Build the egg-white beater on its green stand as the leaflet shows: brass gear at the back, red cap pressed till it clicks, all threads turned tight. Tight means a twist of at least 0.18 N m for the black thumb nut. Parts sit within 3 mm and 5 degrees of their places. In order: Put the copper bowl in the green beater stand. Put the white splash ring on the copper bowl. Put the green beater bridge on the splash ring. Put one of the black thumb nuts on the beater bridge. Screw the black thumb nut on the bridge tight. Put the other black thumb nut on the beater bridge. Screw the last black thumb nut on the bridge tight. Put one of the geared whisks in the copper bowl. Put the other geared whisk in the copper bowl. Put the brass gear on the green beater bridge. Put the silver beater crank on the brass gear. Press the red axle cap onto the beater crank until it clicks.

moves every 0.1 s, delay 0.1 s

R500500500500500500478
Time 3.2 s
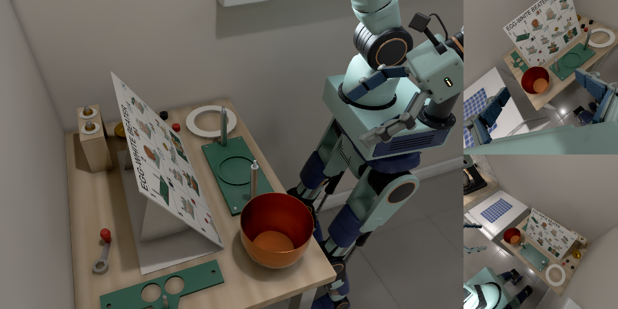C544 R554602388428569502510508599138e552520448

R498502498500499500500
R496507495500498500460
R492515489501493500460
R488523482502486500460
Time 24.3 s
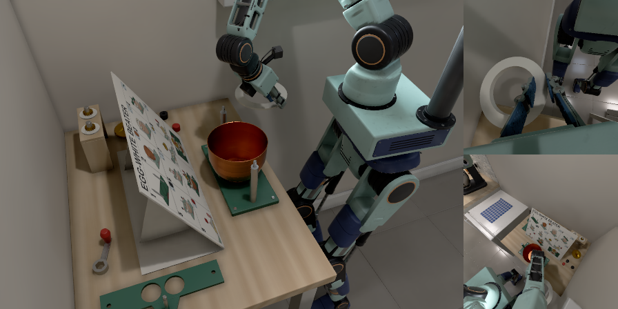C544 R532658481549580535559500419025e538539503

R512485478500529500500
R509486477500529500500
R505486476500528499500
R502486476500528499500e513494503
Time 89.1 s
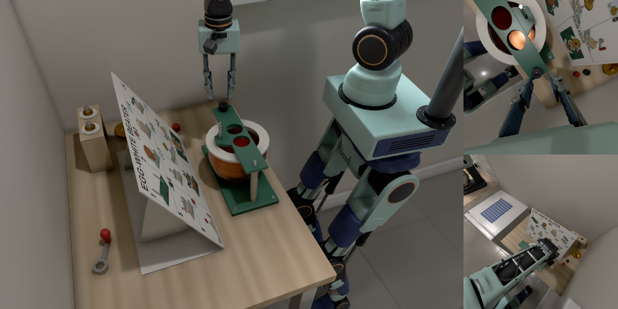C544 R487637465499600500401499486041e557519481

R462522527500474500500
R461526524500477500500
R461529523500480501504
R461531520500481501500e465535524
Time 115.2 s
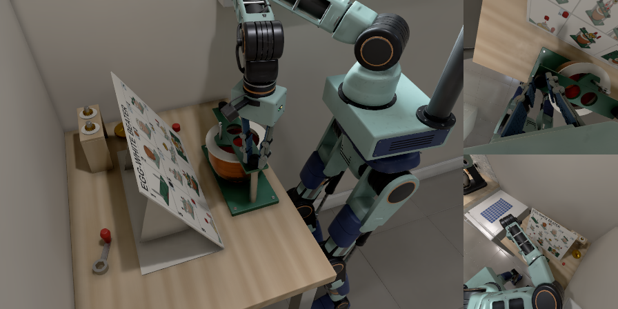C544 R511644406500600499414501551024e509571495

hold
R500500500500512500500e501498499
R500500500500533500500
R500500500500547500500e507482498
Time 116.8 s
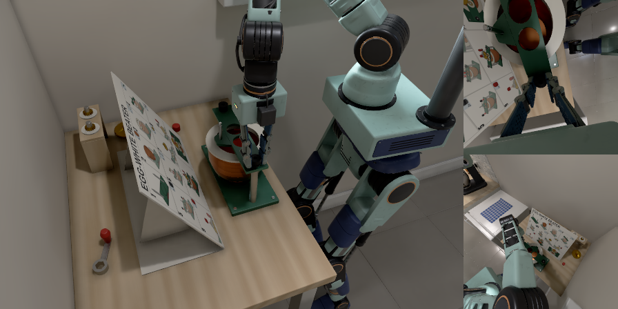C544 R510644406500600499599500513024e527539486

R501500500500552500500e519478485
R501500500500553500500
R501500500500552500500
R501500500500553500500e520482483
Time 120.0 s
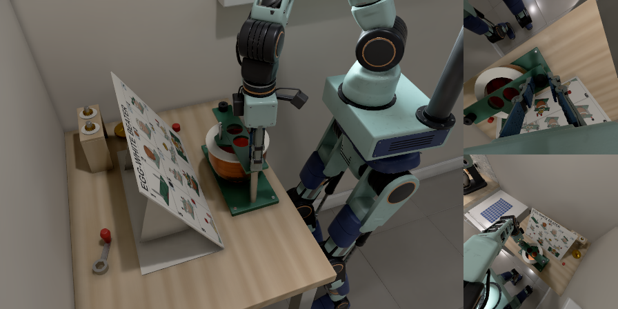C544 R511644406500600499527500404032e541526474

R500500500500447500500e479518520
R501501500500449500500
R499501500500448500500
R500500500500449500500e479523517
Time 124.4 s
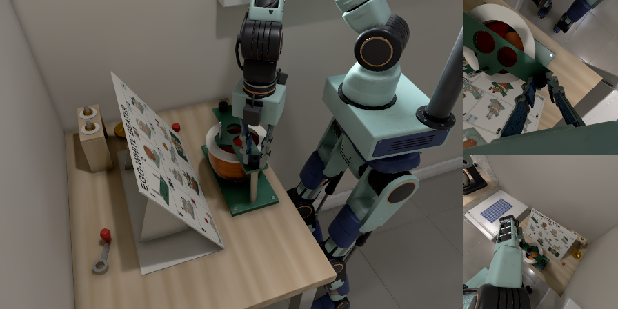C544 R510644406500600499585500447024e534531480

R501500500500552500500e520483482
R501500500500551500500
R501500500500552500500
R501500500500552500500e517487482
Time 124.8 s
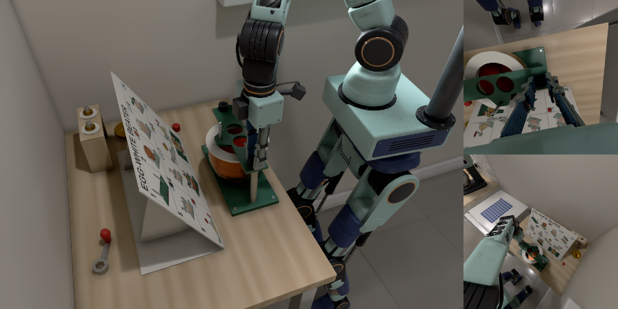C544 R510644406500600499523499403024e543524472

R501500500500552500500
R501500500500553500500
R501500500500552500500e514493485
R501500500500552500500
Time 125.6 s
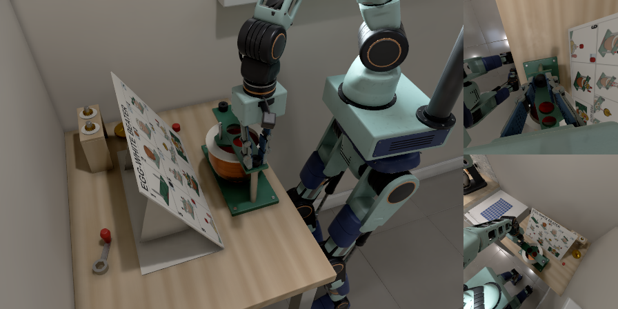C544 R510644406500600499404499472024e554518459

hold
hold
R501500501500500500510
R501500501500500500508
hold
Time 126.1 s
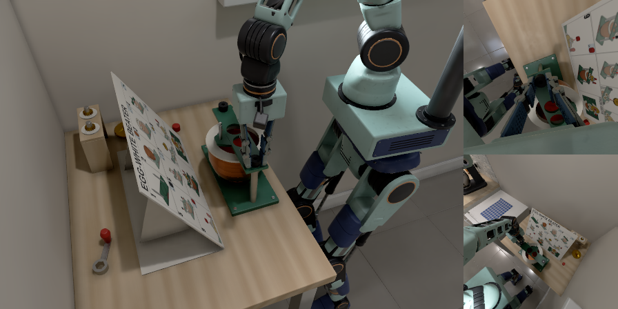C544 R510644406500600499403499476024e554518459

hold
hold
hold
R500499500500499500500
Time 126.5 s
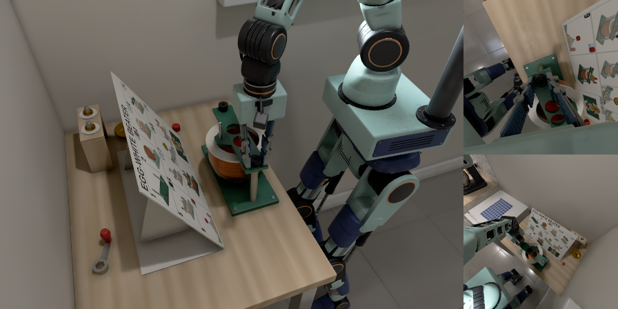C544 R511644407500600499403499476032e554518459

hold
R499500500500488500500e494503505
R500501500500467500500
R500500500500453500500
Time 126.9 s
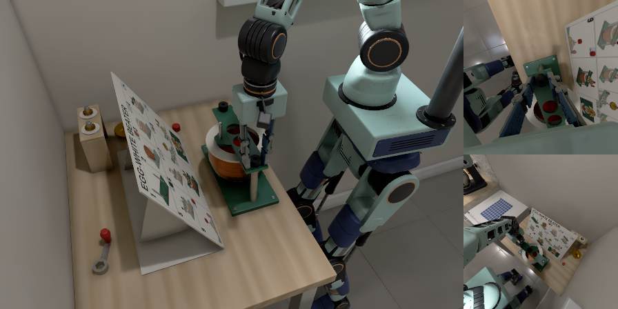C544 R511644406500600499411499454032e553519461

R500500500500448500500e487506513
R500500500500448500500
R500501500500447500500e484509517
R500500500500447500500
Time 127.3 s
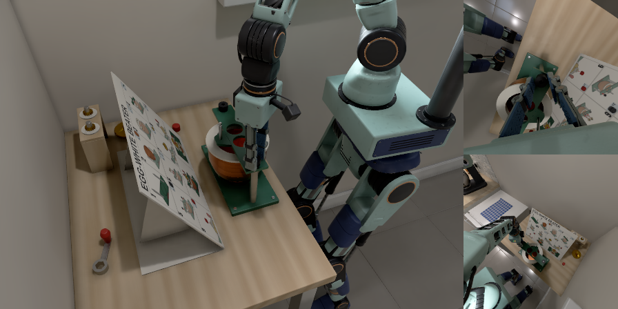C544 R511644406500600499469499405032e547521467

R500500500500447500500
R499500500500448500500e481513519
R500501500500448500500
R500500500500448500500e479517519
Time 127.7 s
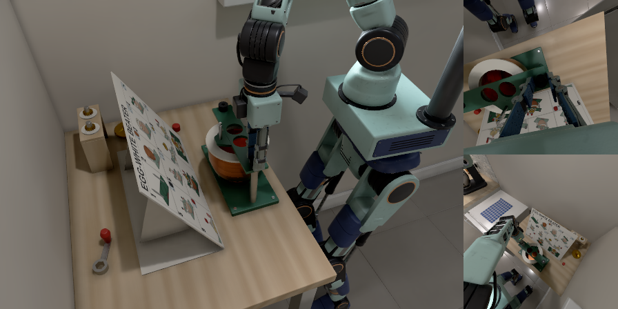C544 R510644406500600499545499411032e540527475

R500500500500447500500
R500500500500448500500e478521518
R500501500500448500500
R500501500500448500500e480523515
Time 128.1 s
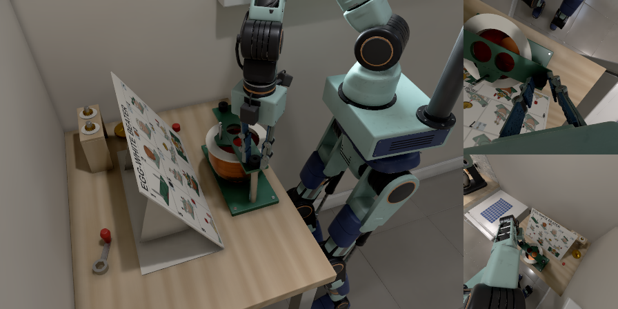C544 R511644406500600499595500469032e531535484

R500500500501447500500
R500500500500448500500e481525513
R500500499500448500500
R500500500500447500500e483525511
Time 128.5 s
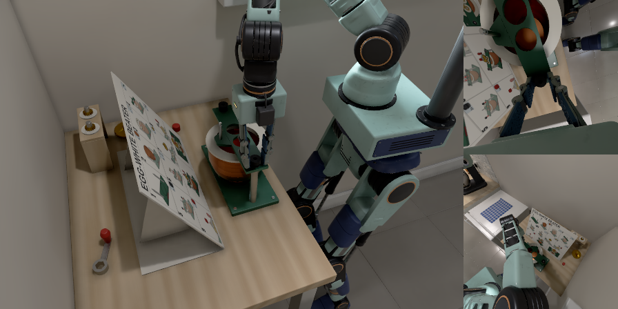C544 R511644406500600499589500545032e523546489

R500500500500447501500
R500501500500449500500e485524508
R500500500500448500500
R500500500500447500500e486526505
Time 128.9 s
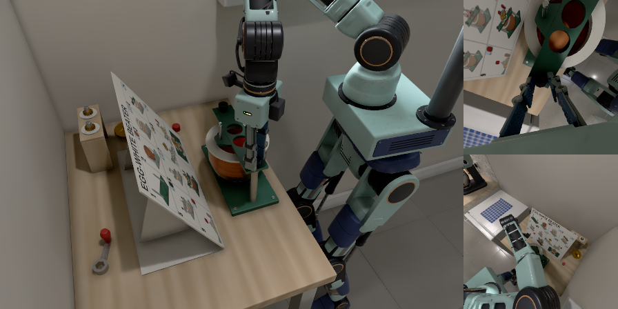C544 R510644406500600499531501595032e516556493

R500500500501447501500
R500500500500460501500
R500500500500480500500
R500500500
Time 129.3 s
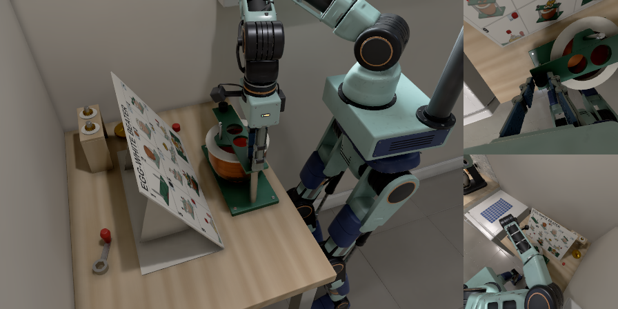C544 R511644407500600499475501597032e513563494

hold
R500500500500500500468
hold
hold
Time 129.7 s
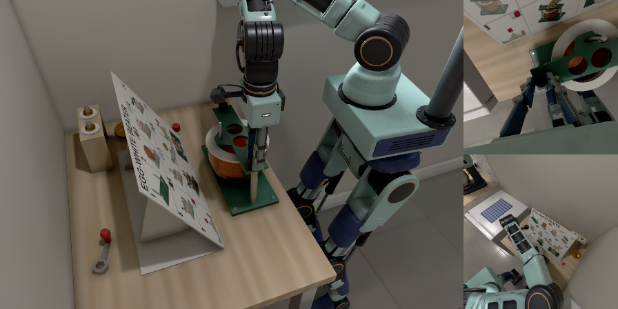C544 R510644406500600499475501597025e513563494

hold
hold
hold
R500500500500513500500e501497499
R500500500500534500500
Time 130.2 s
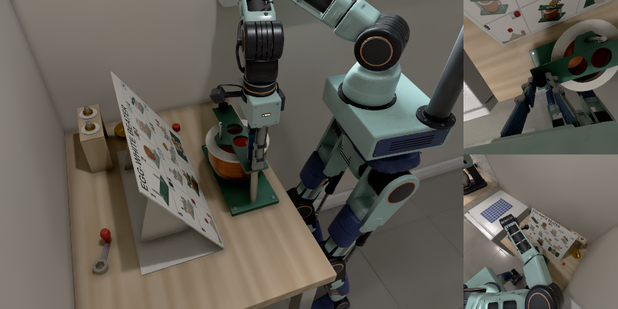C544 R510644406500600499477501597024e513562494

R500500500500548500500
R500500500500554500500e512477494
R501500500500555500500
R501500500500554500500
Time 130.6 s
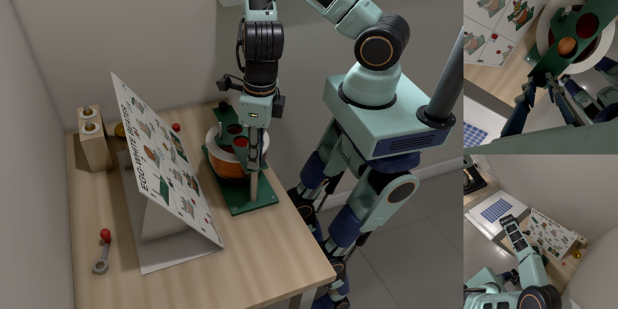C544 R510644406500600499547501588024e518552492

R501500500500553500500e515477492
R501500500500554500500
R501500500500554500500
R501500500500554500500e518477488
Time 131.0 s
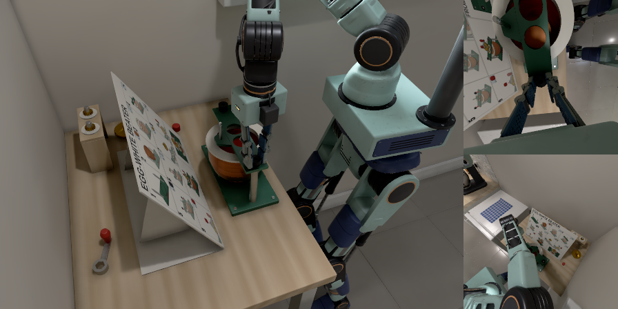C544 R510644406500600499596500527024e526541487

R501500500500554500500
R501500500500554500500
R501500500500554500500e520478484
R501500500500553500500
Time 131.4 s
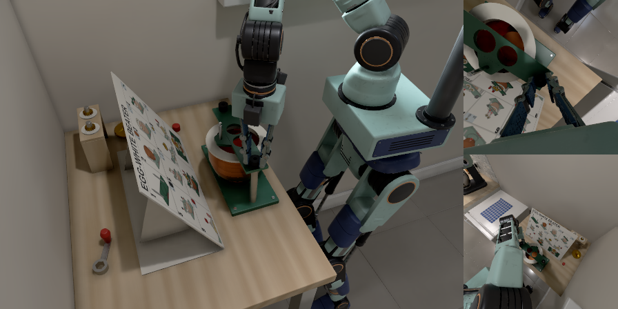C544 R510644406500600500586500449024e534532480

R501500500500554500500
R501500500500554500500e520483481
R501500500500555500500
R501500500500555500500
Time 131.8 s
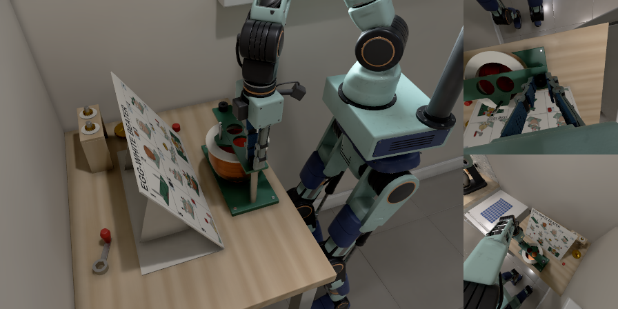C544 R510644406500600499522499402024e543524472

R501500500500554500500e518489483
R501500500500554500500
R501500500500554500500
R501500500500555500500e513493486
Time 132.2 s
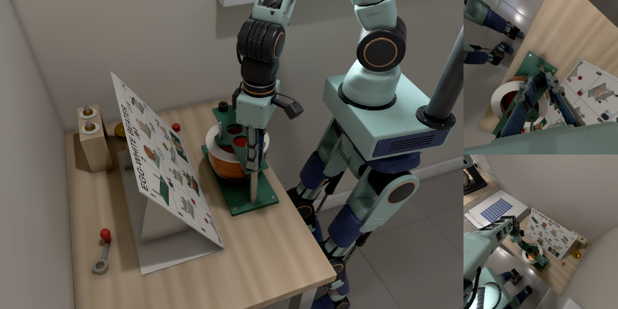C544 R510644406500600499444499417024e550520464

R501500500500543500500
R500500501500522500500
hold
hold
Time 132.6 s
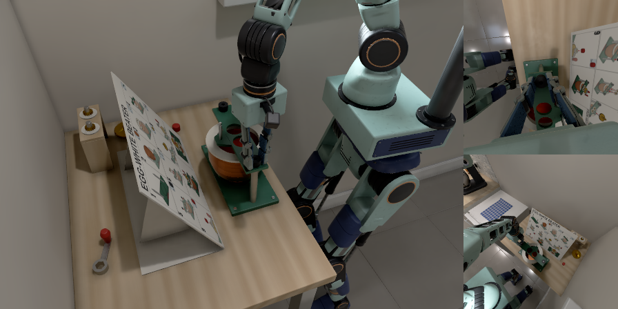C544 R511644406500600499412499452026e552519462

R500499502501512500500
R500499502501524500500
R500499502501528500500
R501499501500526500500
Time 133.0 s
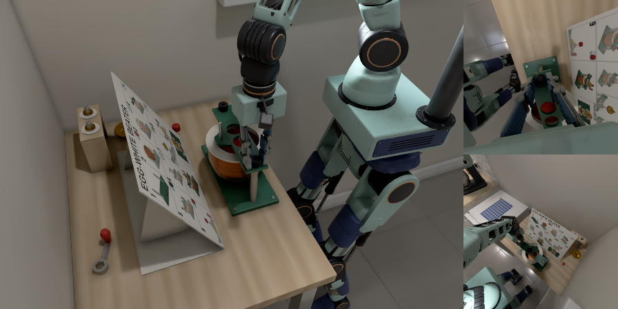C544 R510644406500600499404499473026e554518460

R501499500500517500500
hold
hold
R501499500500499499510
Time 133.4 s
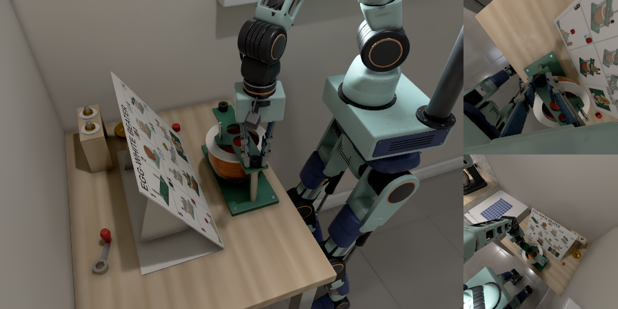C544 R510644406499600499400499494024e555518459

R501499500500499499507
hold
hold
R499500500500496500500
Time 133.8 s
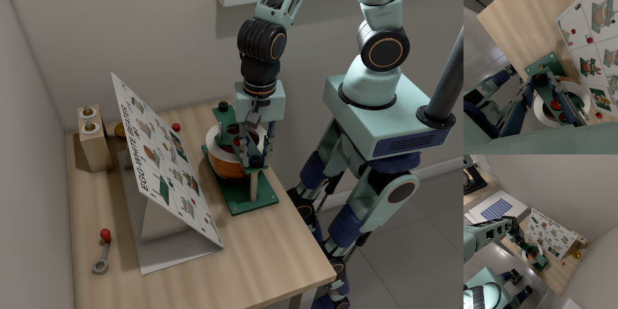C544 R511644406500600499400500493031e555518459

R500500500500478500500e495502506
R500500500500459500500
R500500501500450500500e490504512
R500500500500447500500
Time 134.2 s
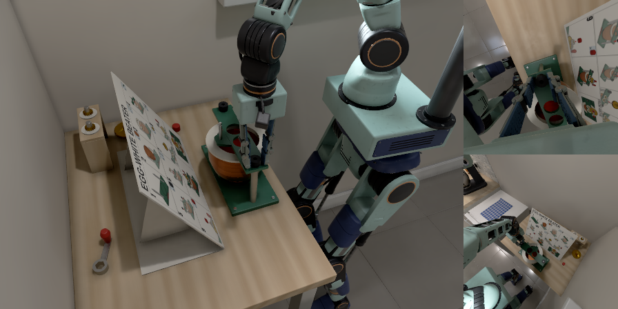C544 R511644406500600499411500454031e552519462

R500501500500447500500e487507515
R500501500500448500500
R500500500500448500500e485509517
R500500500500452500500
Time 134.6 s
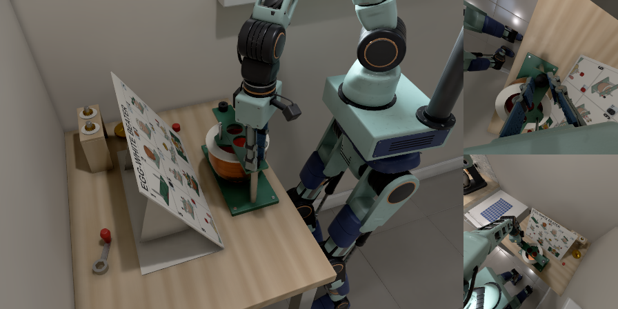C544 R511644406500600499471499404031e546522469

R499500500500470500500
R500500500
R500500500500499500500
R500500500500500500468
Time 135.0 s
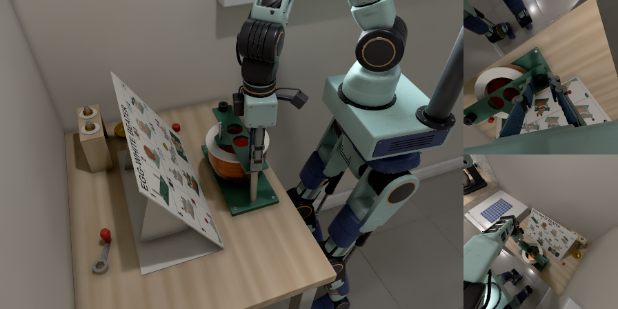C544 R511644406500600500507500400031e544524471

hold
hold
R501500500500501500500
R501500500500503500500
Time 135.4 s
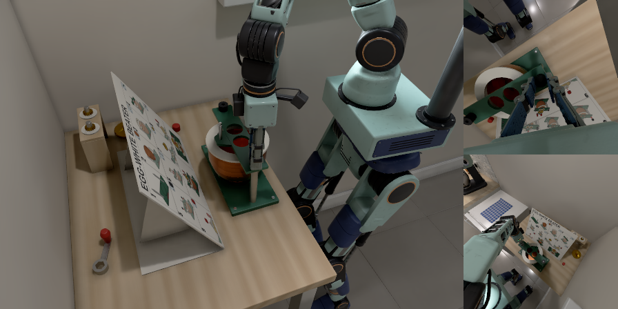C544 R510644406500600499508499400025e544524471

R501500500500512500500
R500500500500522500500e505496494
R500500500500527500500
R499500500500527500500
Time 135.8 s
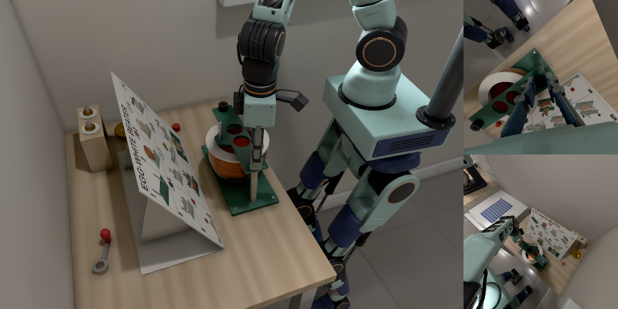C544 R511644406500600499486499401025e546522469

R499500501500517500500
hold
R500499501500502500500
hold
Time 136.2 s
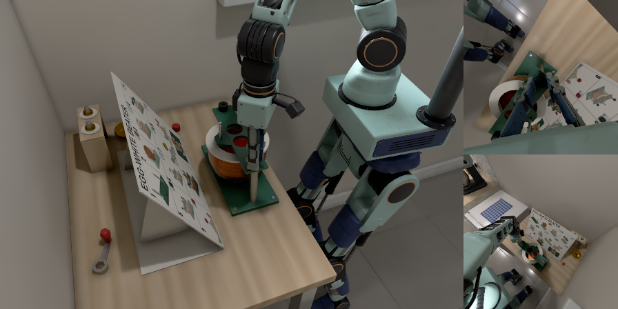C544 R511644406500600499467499406025e547521467

R500499501500503500500
R500499501500513500500
R500499501500523500500
R499499501501528501500e507496492
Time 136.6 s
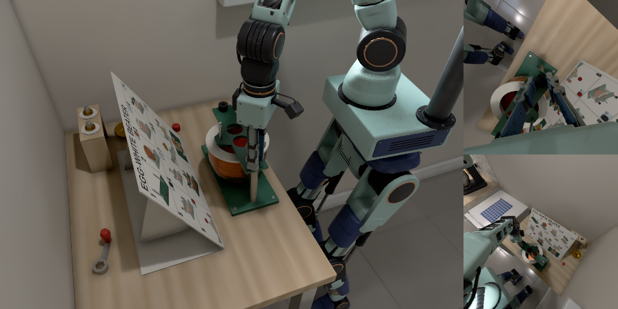C544 R511644406501600499456499410026e549520466

R500499501501527501500
R500499501500517500500
hold
hold
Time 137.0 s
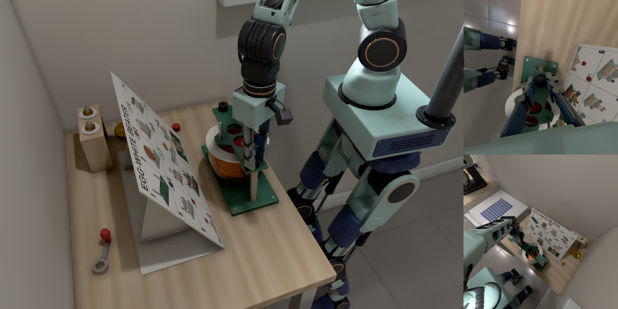C544 R510644406500600499431499428024e550520464

R500499501501500500510
R500499501501500500508
R500499500500500500500
hold
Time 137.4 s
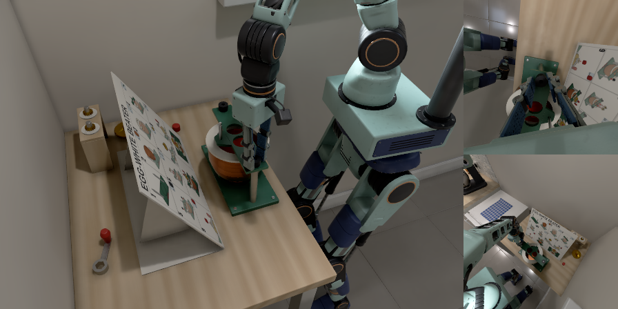C544 R510644407500600500431500428032e550520464

R501500500500496500500
R501500500500478500500
R500500500500459500500e489506513
R499500500500450500500
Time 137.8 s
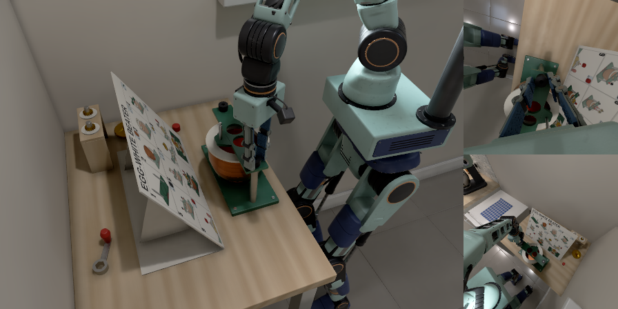C544 R511644406500600499448499415032e548521466

R499500500500447500500
R500500500500447500500e481512519
R500501500500448500500
R500501500500448500500e479517520
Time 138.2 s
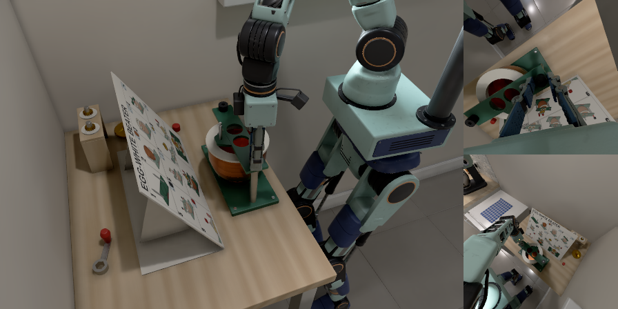C544 R511644406500600499524499403032e541525474

R500500499500448500500
R500500500500449500500
R500500500500448500500e479521518
R500500500500448500500
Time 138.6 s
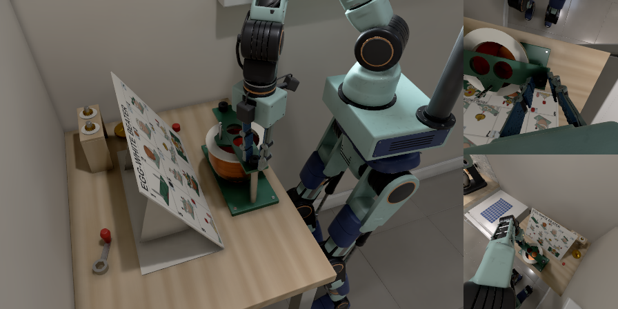C544 R511644406500600499585500448032e532534482

R500500500500452500500
R500500500501469500500e487515508
hold
R500500499500499500500
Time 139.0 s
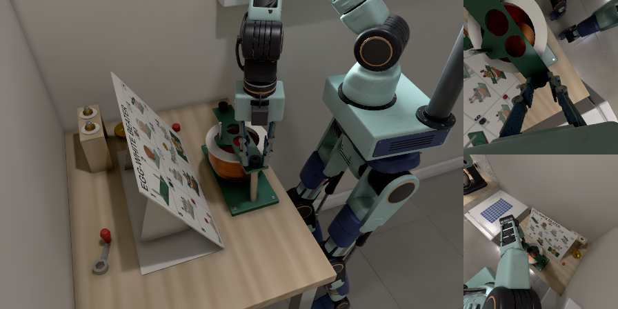C544 R511644407500600499600500502032e527540486

R500500500500500500468
hold
R500501500
hold
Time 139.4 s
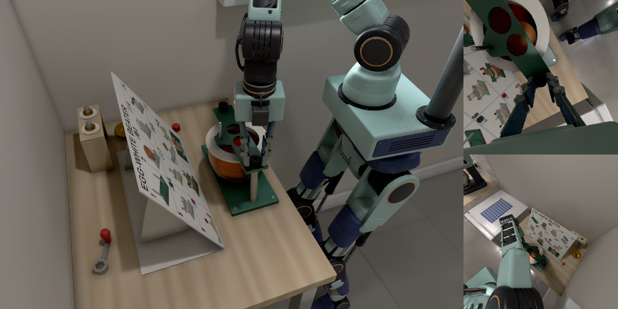C544 R510644406500600499600500502025e527540486

R501501500500504500500
R501501500500520500500
R501501500500537500500
R501501501500546500500e517481487
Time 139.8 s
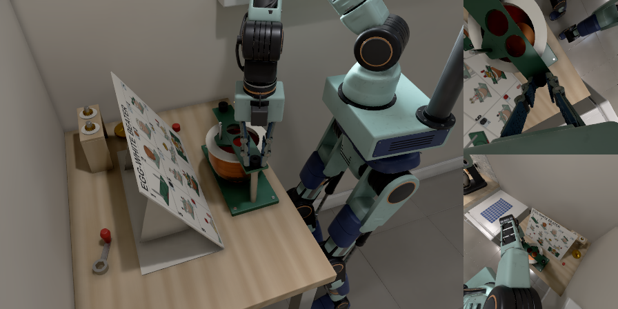C544 R510644406500600499599500484026e530536484

R501500501500548500500
R501500500500548500500
R500499499500547500500e518483484
R500499499500547500500
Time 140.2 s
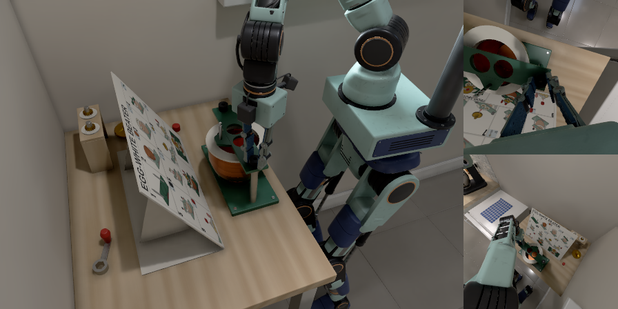C544 R511644407500600500564500423025e538528477

R500499500500547500500
R501499500500548501500e518486483
R500499500500547501500
R500499500500547500500
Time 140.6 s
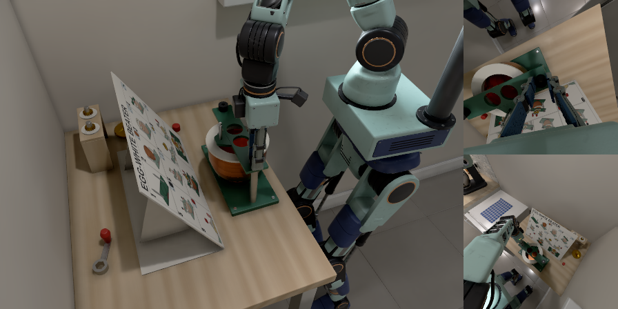C544 R511644406500600499500499400025e545523470

R500499500500544500500
R499499501500528500500
R500499501500511500500
hold
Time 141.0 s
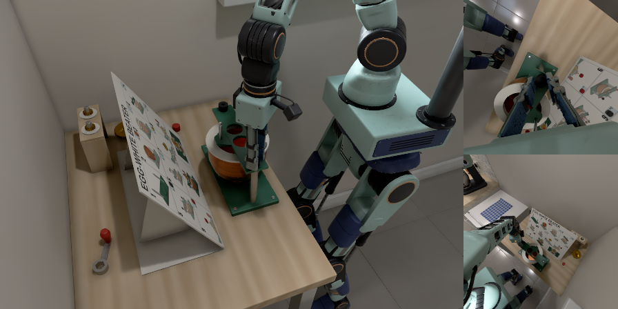C544 R511644406500600499452499412026e549520465

hold
R500499501500500500510
R500499501500500500506
hold
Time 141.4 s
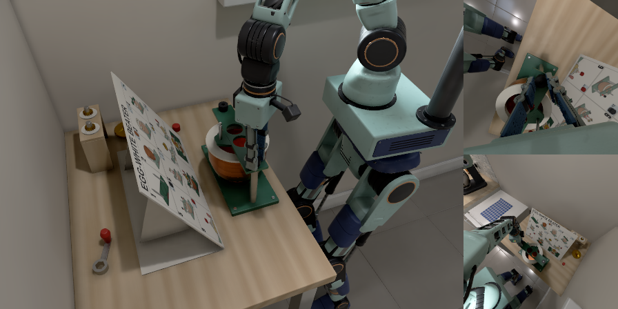C544 R511644406500600499451499413032e549520466

hold
R500500499500496500500e497502503
R500500500500478500500e491505509
R500500500500459500500
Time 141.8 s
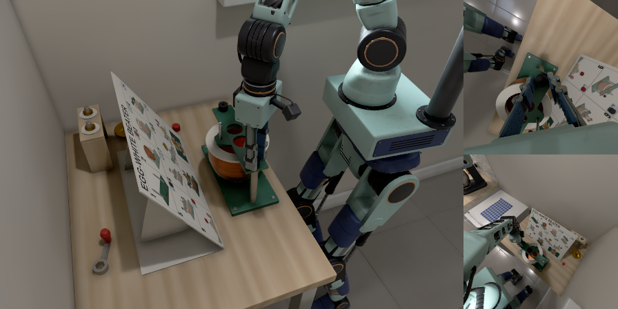C544 R511644406500600499457499410032e547521467

R500501500500449500500e483511517
R500501500500447500500
R499500500500448500500e481515520
R500500500500448500500
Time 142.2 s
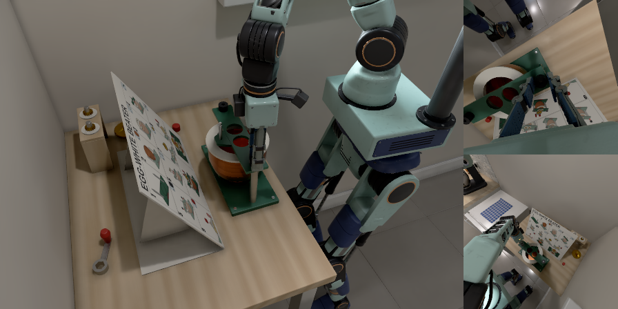C544 R511644406500600499531499405032e540526475

R500500500500448500500e479518519
R500500500500447500500
R500500500500448500500e479521517
R500500500500449500500
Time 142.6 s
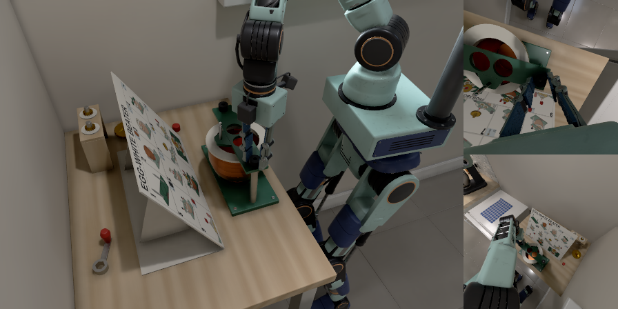C544 R511644406500600499589499454032e531535483

R500501500500448500500e480524515
R500501500500451500500
R500500500500469500500
hold
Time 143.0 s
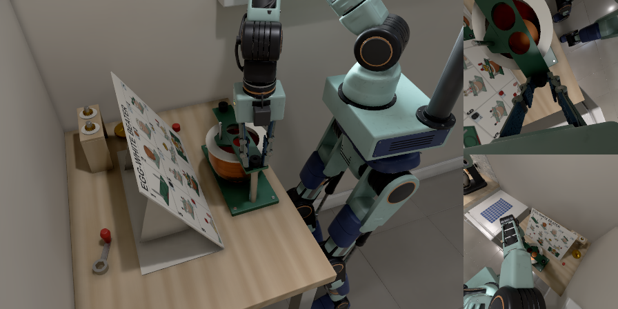C544 R511644406500600499597500524032e524543488

hold
R500500500500500501468
hold
hold
